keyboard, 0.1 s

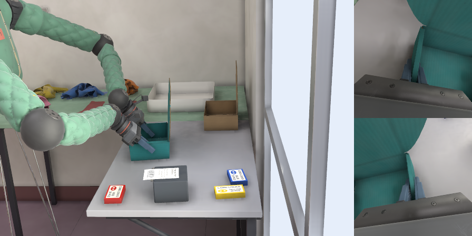R -136 690 1675, 71 71 3, 4 0 -100, 10. L -148 710 1898, 62 79 3, 4 0 -100, 9. Base. Camera 736, -2 32 95, 100 5 0

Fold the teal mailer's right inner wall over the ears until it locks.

R> x2 L> x1
